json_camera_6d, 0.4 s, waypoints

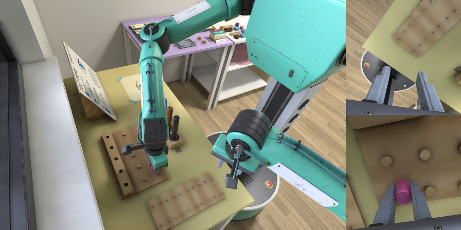R -69 191 773, -8 69 72, -46 -67 58, 22. L 160 152 608, 2 57 82, -84 -43 32, 40. Base. Camera 733, 8 -69 -72
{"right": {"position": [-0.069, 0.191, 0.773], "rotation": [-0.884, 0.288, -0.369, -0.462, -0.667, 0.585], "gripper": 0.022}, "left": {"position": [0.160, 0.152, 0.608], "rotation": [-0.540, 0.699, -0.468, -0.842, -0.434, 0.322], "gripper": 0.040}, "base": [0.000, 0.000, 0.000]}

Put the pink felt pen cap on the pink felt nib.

{"right": {"position": [-0.065, 0.129, 0.730], "rotation": [-0.884, 0.288, -0.369, -0.461, -0.667, 0.585], "gripper": 0.000}, "left": {"position": [0.160, 0.152, 0.608], "rotation": [-0.540, 0.699, -0.469, -0.842, -0.434, 0.322], "gripper": 0.040}, "base": [0.000, 0.000, 0.000]}
